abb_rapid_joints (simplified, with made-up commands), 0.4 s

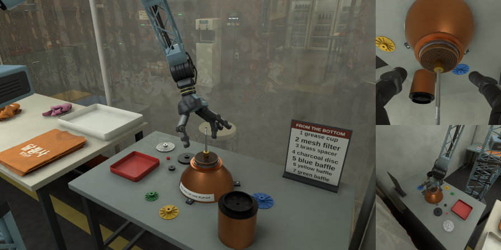R joints 40 63 3 94 -50 38 51, 513 -511 206, -31 -30 -90, 69 -72 0, 106, tips 0 -66 176, 30 125 157, 0 63 178, -30 125 157. Torso joints 788. Camera -402 -689 693, 88 22 -42, 22 -97 -3
MoveAbsJ [40.4,62.6,2.8,93.8,-49.7,38.1,50.7], v10, fine, tool0;
g_MoveTo 105.7;
Set_thumb [0.0,-65.7,175.8];
Set_index [30.3,125.0,156.7];
Set_middle [0.0,63.3,178.1];
Set_ring [-30.3,124.6,156.9];
Set_torso [788.0];

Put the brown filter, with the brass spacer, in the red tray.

MoveAbsJ [40.5,64.3,2.0,92.9,-50.1,37.0,50.9], v20, fine, tool0;
g_MoveTo 105.9;
Set_thumb [0.0,-65.0,175.9];
Set_index [30.3,125.0,156.5];
Set_middle [0.0,63.1,178.4];
Set_ring [-30.3,123.8,157.4];
